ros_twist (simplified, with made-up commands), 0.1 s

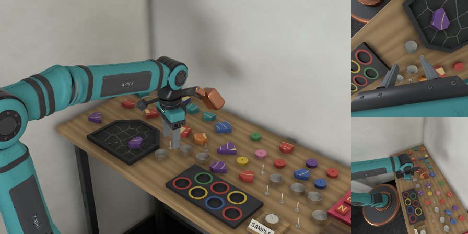R 533 -1 68, 0 1 -100, 39 92 1, 59. Camera -423 -929 992, 61 58 -54, 67 -74 -3

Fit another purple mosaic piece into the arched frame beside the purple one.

twist: {linear: {x: 0.075, y: -0.274, z: -0.001}, angular: {x: 0.00, y: 0.01, z: 0.91}}
gripper: {position: 0.059}
